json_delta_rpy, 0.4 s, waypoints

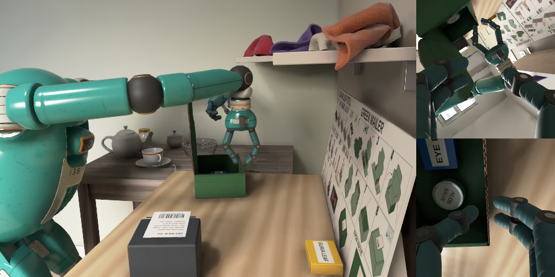R 639 -23 905, 0 0 -100, 100 4 0, 17, tips 0 -17 145, 12 17 146, -12 17 146. L 588 252 1015, 18 -95 -27, 81 -1 58, 40, tips 0 29 145, 12 -28 147, -12 -27 147. Base. Camera 595 -1070 1192, -5 98 -21, 100 4 -4

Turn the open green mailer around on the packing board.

{"right": {"position": {"x": -0.9, "y": 0.4, "z": -13.2}, "grip": 0.08, "thumb": {"thumb_x": 0.0, "thumb_y": 6.3, "thumb_z": -2.3}, "index": {"index_x": 0.0, "index_y": -4.5, "index_z": -0.8}, "middle": {"middle_x": 0.0, "middle_y": -4.2, "middle_z": -1.1}}, "left": {"position": {"x": 0.0, "y": 0.1, "z": -0.1}, "grip": 0.32, "thumb": {"thumb_x": 0.0, "thumb_y": 0.3, "thumb_z": 0.1}, "index": {"index_x": 0.0, "index_y": -0.4, "index_z": 0.1}, "middle": {"middle_x": 0.0, "middle_y": -0.4, "middle_z": 0.1}}, "base": {"forward": 0.1, "left": -0.2, "turn_left": 0.0}}
